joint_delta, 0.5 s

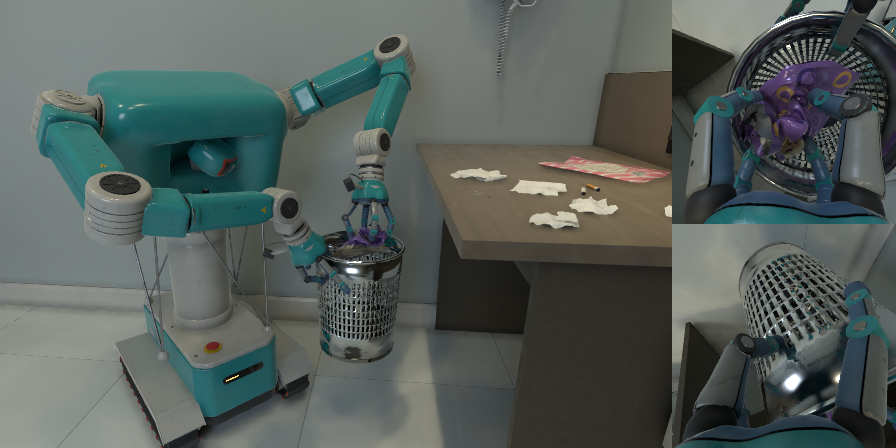R joints 87 19 -80 92 65 -54 7, 424 132 480, 3 50 -87, 5 86 50, 0, tips 0 -8 121, 75 0 122, 0 3 122, -83 0 119. L joints -46 143 45 125 -99 27 -42, 453 236 562, 26 -27 -93, -52 -85 10, 62, tips 0 39 123, 35 0 123, 0 -36 123, -34 0 123. Torso joints 104. Camera 1132 -401 898, -74 59 -31, 62 78 0

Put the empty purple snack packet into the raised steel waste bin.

R497504502505497506500500t500522484i501500499m500466463r498500499 L500500500500499500501482t500490500i492500500m500509500r507500500
